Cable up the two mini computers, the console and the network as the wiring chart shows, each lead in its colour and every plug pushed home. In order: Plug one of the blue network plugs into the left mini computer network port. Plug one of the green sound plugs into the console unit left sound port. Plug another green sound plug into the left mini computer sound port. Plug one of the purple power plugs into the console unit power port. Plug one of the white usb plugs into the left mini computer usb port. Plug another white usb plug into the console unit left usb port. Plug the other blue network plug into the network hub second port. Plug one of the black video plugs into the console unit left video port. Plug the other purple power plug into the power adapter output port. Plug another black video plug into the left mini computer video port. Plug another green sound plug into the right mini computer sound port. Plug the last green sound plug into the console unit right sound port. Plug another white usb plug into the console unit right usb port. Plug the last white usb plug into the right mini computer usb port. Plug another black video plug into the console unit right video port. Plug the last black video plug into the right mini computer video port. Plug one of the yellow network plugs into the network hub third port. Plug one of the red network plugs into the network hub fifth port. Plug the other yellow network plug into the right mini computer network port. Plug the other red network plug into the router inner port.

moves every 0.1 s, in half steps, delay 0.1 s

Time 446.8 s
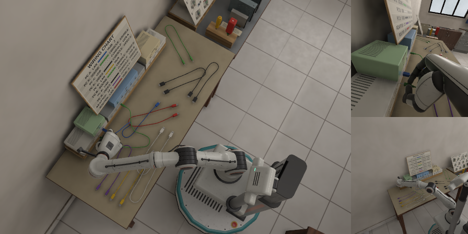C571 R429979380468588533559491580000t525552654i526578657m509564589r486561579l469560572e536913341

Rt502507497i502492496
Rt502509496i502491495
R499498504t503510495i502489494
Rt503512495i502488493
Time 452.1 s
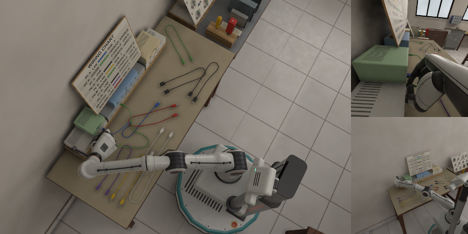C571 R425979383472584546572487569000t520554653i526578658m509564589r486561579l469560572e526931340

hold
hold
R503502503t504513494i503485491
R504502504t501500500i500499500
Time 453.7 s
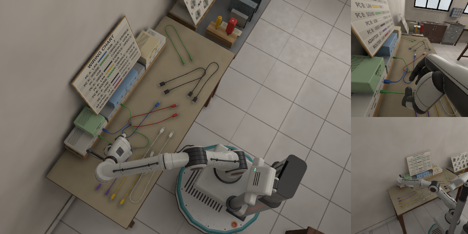C571 R447964370469588536572498569009t524545654i525589656m509561604r486557592l469556581e546902339

R531486485494502497500m500501501l500500502
Rl500500502
R501500501i500499500
Rl501499501
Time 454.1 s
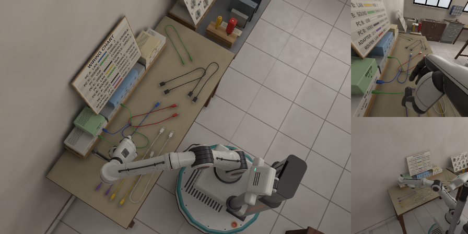C571 R452962367469589533573500569009t524545655i525589656m509562605r486557594l469556584e553897339

hold
B502506500
B505517500
B508530500
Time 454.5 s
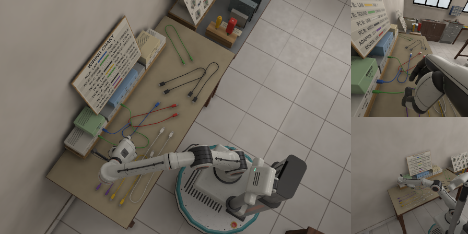C571 R451962366470589533573500569009t524545655i525589656m509562605r486557594l470555584e551898339

R500500497500500500500 B511541500
B513549500
B515556500
B516560500
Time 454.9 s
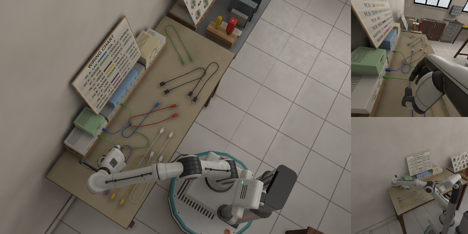C571 R437962352469589533573500569009t524545655i525589656m509562605r486557594l470555584e539897327

B517561500
B516559500
B515555500
B513549500
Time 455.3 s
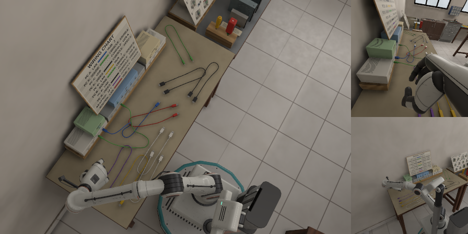C571 R417962333470589533573499569009t524545655i525589656m509562605r486557594l470555584e519898308

B511540500
B508529500
B505518500
hold
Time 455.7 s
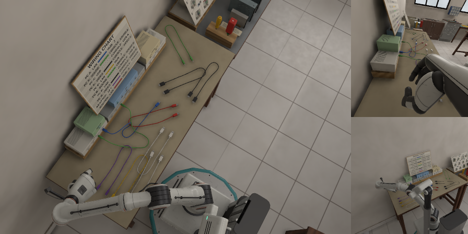C571 R405962322470589533573499568009t524545655i525589656m509562605r486557594l470555584e506897295

hold
hold
hold
R507504501500486500500
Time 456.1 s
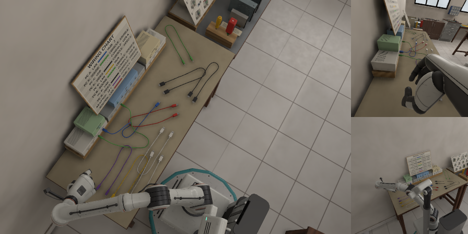C571 R405962322470589533573500568009t524545655i525589656m509562605r486557594l470555584e505897294

R517508505500470500500
R523510505499464501500
R521510504499464501500
R520510502499464501500
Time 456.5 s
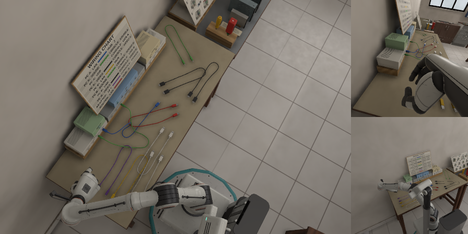C571 R407965322463590525557500582009t524545655i525589656m509562605r486557594l470555584e514891295

R519508504499464501500
R520508505499464501500
R520508505499464501500
R520508505499464501500
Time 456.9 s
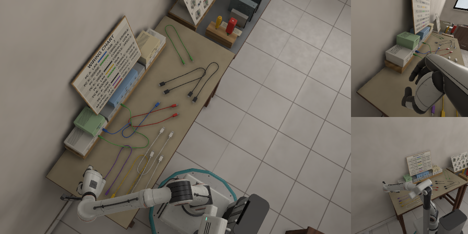C571 R410967322457589514532501595009t524545655i525589656m509562605r486557594l470555584e528884298

R520506505499464501500
R520506505499464501500
R520506505500462500500
R517504505499464499500
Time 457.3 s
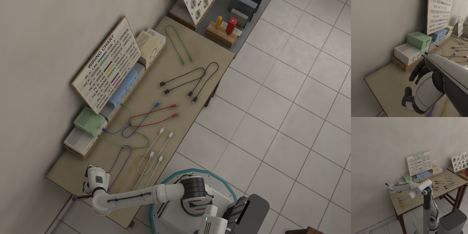C571 R414970322455589501505502600009t524545655i525589656m509562605r486557594l470555584e541880301

R517504505497464500500
R517504505499464501500
R519506506499464501500
R519506506499464501500
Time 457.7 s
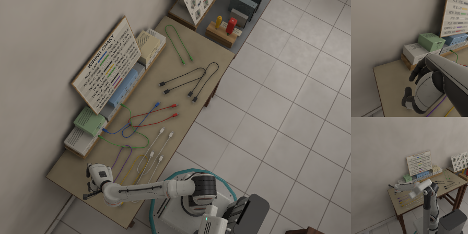C571 R417971322457589487477503597009t524545655i525589656m509562605r486557594l470555584e553879303

R519506506500464500500
R517508505499464499500
R514510505497464500500
R514510505499468501500
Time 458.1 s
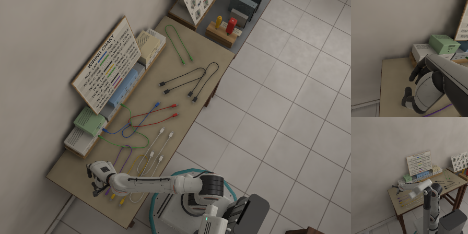C571 R421974322463589475451504587009t524545655i525589656m509562605r486557594l470555584e560878303

R514510505500470500500
R513512504500472500500
R511512505499476501500
R510512504497478500500
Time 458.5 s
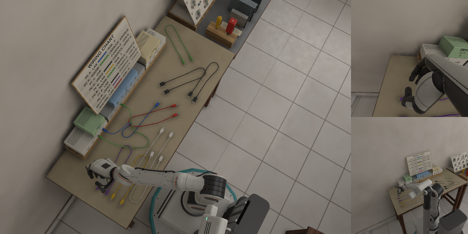C571 R424976322469589467433504574009t524545655i525589656m509562605r486557594l470555584e562879303

R510514504499478499500
R509516503500478500500
R510518501499476501500
R511518502497474500500
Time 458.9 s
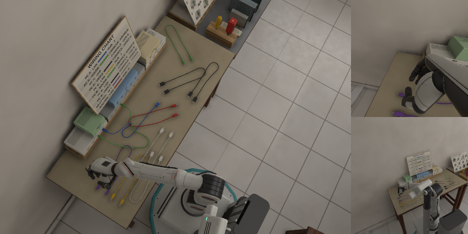C571 R426980323476589462421504562009t524545655i525589656m509562605r486557594l470555584e560878303

R510524504499474499500
R509534503500476500500
R506530500499484501500
R504514501
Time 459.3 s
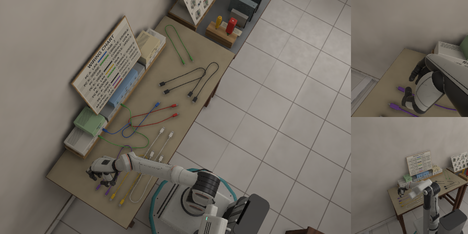C571 R428986323484589458411506546009t524545655i525589656m509562605r486557594l470555584e555879305

hold
hold
R501500499
R500510492
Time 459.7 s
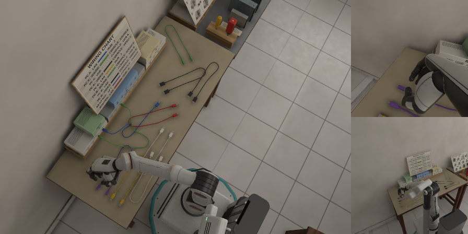C571 R428987323484589457411505545009t524545655i525589656m509562605r486557594l470555584e553879306

R496526477
R496538472501502501500
R498540482
R500530494
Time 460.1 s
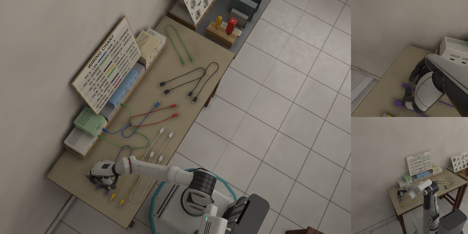C571 R427994318483589458411505546009t524545655i525589656m509562605r486557594l470555584e551879306

hold
hold
hold
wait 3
R503502500t499505500i500496500
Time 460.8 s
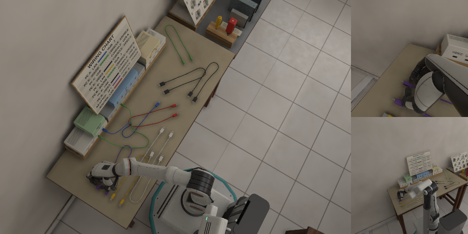C571 R427996318483589458411505546009t525545654i525589656m509562605r486557594l470555584e549879307

hold
Rt500504500i501496500
R501502499t500503500i501495500
hold
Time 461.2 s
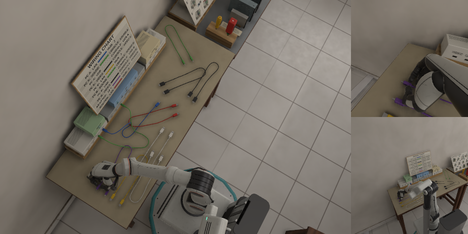C571 R427996318483589458411505546003t525549655i526585656m509562605r486557594l470555584e549879307

Rt500503500i500496500
R501502499t500503500i500496500
Rt500499500i499500500
Rt500502498i500498498m500500499r500500499l500501499
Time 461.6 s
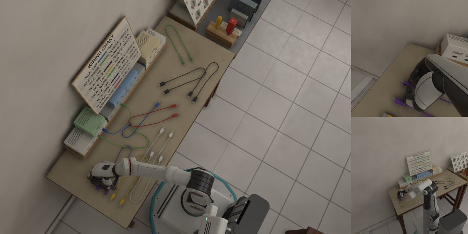C571 R427996318483589458411505546000t525551655i526581657m509562605r486557594l470555584e549879307

Rt501505497i501495497m500500496r500500496l501501497
Rt501508496i502492496m500500495l501501496
Rt501507497i501493497m500500495r500500496l501501496
Ri501493497m500500495r500500496l501501496
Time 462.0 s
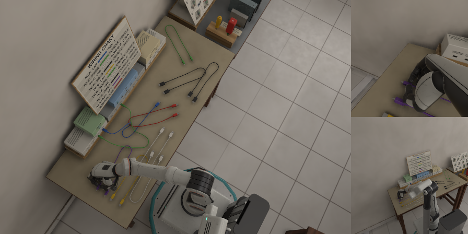C571 R427996318483589458411505546000t525552653i526580655m509562601r486557590l470556581e549879307

R501500499500500500500m500500496r500500496
Rt501507498m500500496r500501496l500500497
Rm500500496r500501496l500500497
Rm500500496r500501496l500501497
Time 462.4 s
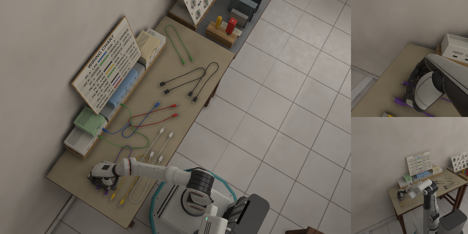C571 R427996318483589458411505546000t525552653i526580655m509562595r486557585l470557577e549879307

Rm500500496r499501496l500501497
hold
Rm500502498r499502498l500501498
hold
R503488503500502500500t501511495i502489494r500502499
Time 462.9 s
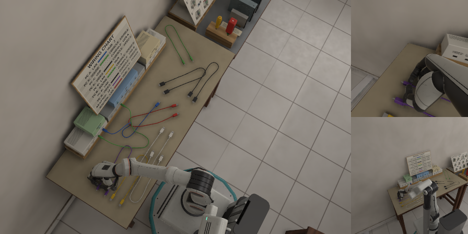C571 R427996318483589458411505546000t525553654i526580656m509563590r486559581l469558573e549879307

R507468507500504500500t501512495i502487494r500502499
R516448526500512500500t502513494
R530442553499524499500i503486493
R538446571499532499500
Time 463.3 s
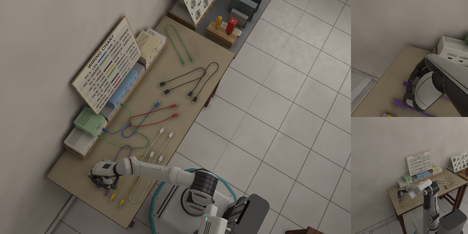C571 R429990321481589459414505550000t524553654i526579656m509564589r486561580l469559572e554879305

R541450577500536497500m500500499
R542456581500536497500
R542462581500536497500
R544472582500538497500
